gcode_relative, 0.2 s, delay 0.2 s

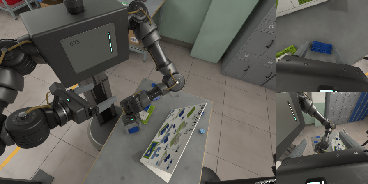R 338 -80 1328, -19 93 -31, 94 26 22, 110. L 357 42 822, 44 -13 -89, -28 -96 0, 78. Base. Camera 620 -146 1715, -45 36 -82, 60 80 3

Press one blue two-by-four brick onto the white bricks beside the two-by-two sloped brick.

T2 G91 G1 X0.3 Y-0.6 Z-0.1
